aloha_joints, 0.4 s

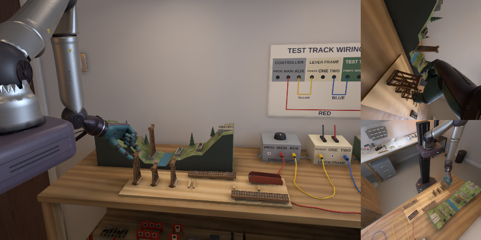R joints -19 59 1 120 50 -55 -60, 492 -2 118, 16 -69 -71, 97 22 0, 42, tips 15 8 124, 15 85 125, 6 44 74, -10 40 66, -21 39 60. Torso joints 831. Base. Camera -330 -554 506, 88 40 -27, 40 -91 -3
[-0.329, 1.031, 0.015, 2.092, 0.876, -0.968, -1.049, 0.43, 0.015, 0.008, 0.124, 0.015, 0.085, 0.125, 0.006, 0.044, 0.074, -0.010, 0.040, 0.066, -0.021, 0.039, 0.060, 0.831, 0.000, 0.000, 0.000]

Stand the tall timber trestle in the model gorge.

[-0.327, 1.033, 0.014, 2.092, 0.872, -0.970, -1.045, 0.36, 0.015, 0.013, 0.124, 0.015, 0.079, 0.125, 0.006, 0.044, 0.074, -0.010, 0.040, 0.065, -0.021, 0.039, 0.060, 0.831, 0.000, 0.000, 0.000]
